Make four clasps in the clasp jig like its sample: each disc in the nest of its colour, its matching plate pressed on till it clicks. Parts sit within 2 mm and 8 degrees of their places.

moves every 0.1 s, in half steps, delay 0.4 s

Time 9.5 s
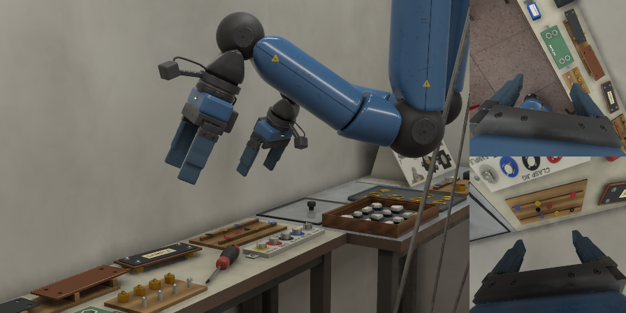C508 R513580716461586531438500422094e610535668 L479552557459591496474492596094e573536567

hold
R500500500
R500510500e499510502 L501508498e500510500
R500526500e499526502 L501526498e500526500
R500540500e500538500 L500542500e500538500
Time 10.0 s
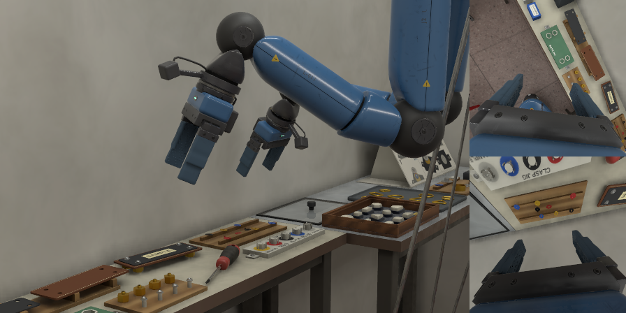C508 R513580716460586531438500421094e610535668 L479552557459591496474492596094e573536567

R500546500e500542500 L499548502e503542500
R500548500e500542500 L500548500e503542500
R500542500e500542500 L500542500e500542500
R500530500e499542502 L500530500e493542499
Le493526499
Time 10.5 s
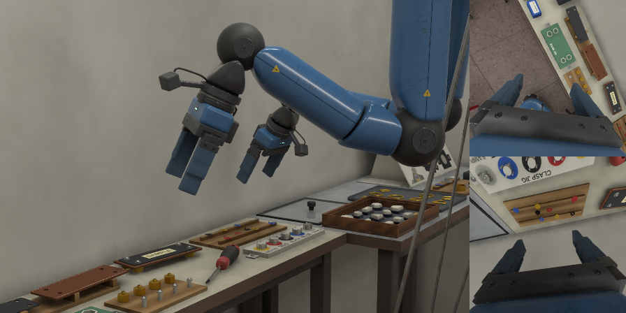C508 R513587716460586531438500421094e610543668 L479559556459591496474492596094e574543567

hold
hold
hold
hold
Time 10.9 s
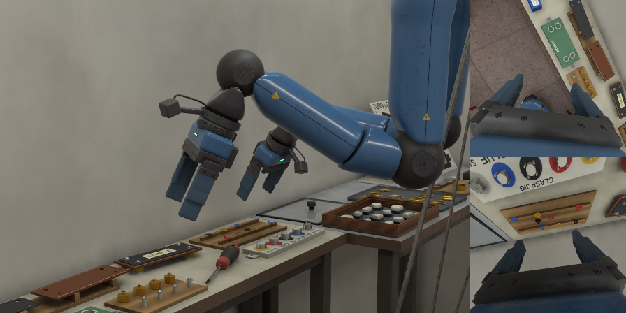C508 R513595716461587531438500421094e610551668 L479567557459591496474492596094e573551567

R499508507500498500500
R498520514498494499460
R496536520500492497460
R495550522500490497460
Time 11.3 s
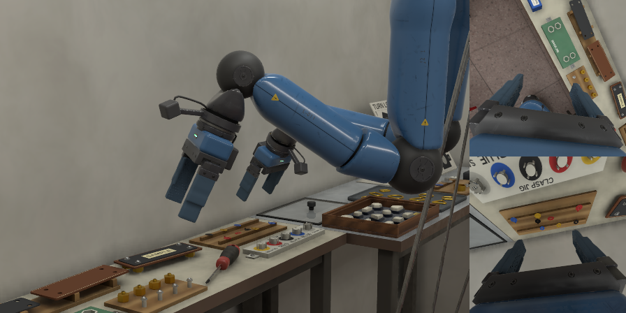C508 R513595716460586531438500421094e610551668 L479567557459591496474492596094e573551567

R495554522498488499500
R496552520498486499460
R498542514500490497460
R499528507498494499461
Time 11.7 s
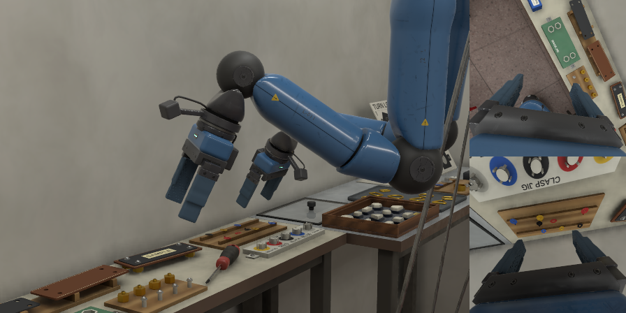C508 R512604721460587528444500417073e608550669 L479567557459591496474492596094e573551567

R500514503
R500506503
hold
hold
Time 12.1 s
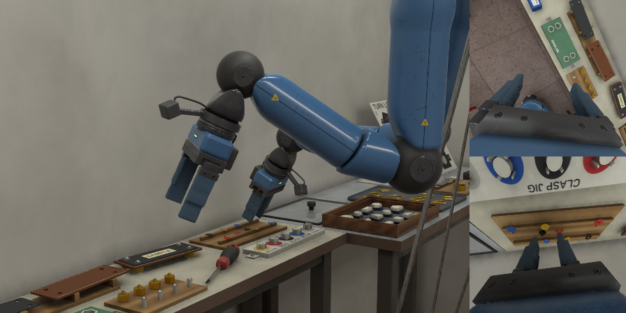C508 R511612723459588524449500414022e605550671 L479567557459591496474492596094e573551567

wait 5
R501500498
hold
hold
hold
R500504500
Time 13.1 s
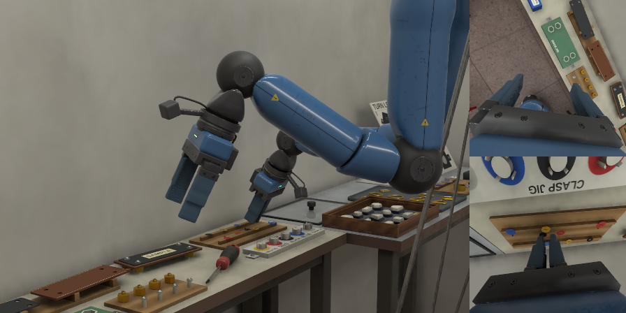C508 R511612724459588524450500414012e605550672 L479567557459591496474492596094e573551567

R500508500501502498500
R500510500
R500512500
R500510500
R500508500
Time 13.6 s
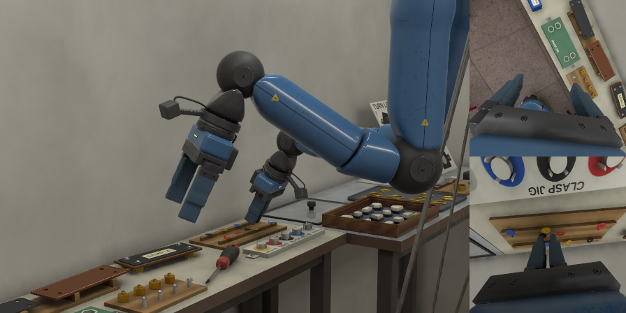C508 R511613723460588524449500414012e604550672 L479567557459591496474492596094e573551567

hold
hold
R500504500500500500495
hold
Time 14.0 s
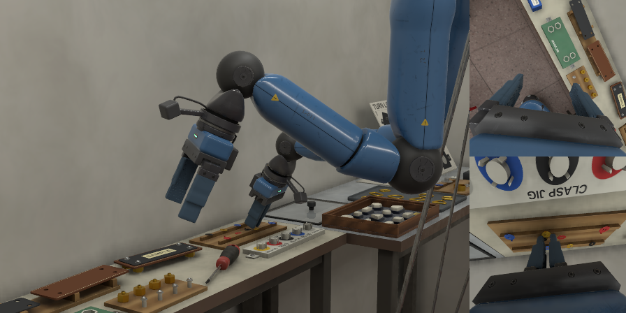C508 R511616724460588525449501414012e604550672 L479567557459591496474492596094e573551567

hold
hold
R502502501
R502496501
R501488498
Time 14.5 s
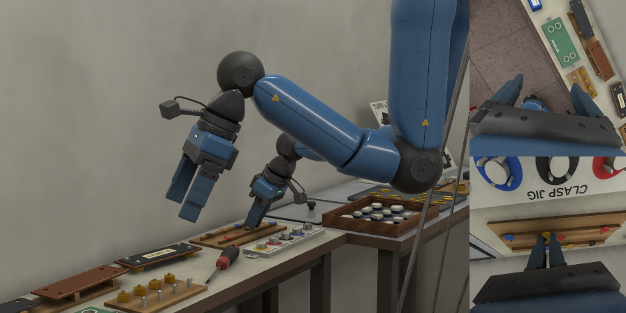C508 R511616724460588525449501414006e604550672 L479567556459591496474492596094e573551567

R500478487500502500500
R502474473
R503474453500504500500
R503476437
